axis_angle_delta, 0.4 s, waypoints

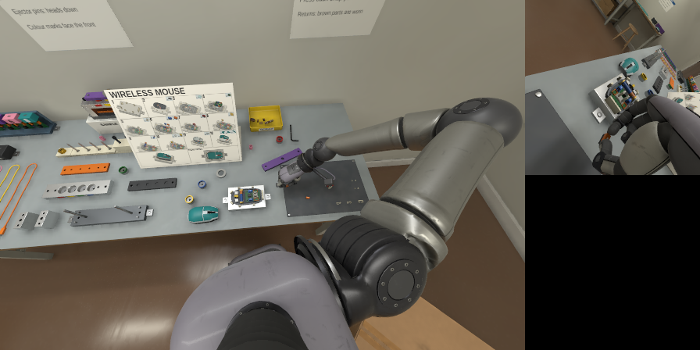R 333 -195 53, -2 5 -100, 10 99 4, 2, tips 15 28 91, 15 49 92, 5 36 58, -8 35 51. Base. Head -20 64. Camera 109 -24 682, 42 -15 -90, -34 -94 0

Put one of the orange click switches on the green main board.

position: -0.2 10.3 0.2; rotation: 0.07 0.09 -0.99 9.4; gripper: 0.0; thumb: 0.0 0.4 -0.2; index: 0.0 -0.2 -0.1; middle: 0.0 0.0 0.0; ring: 0.0 0.0 0.0
base: 0.0 0.0 0.0
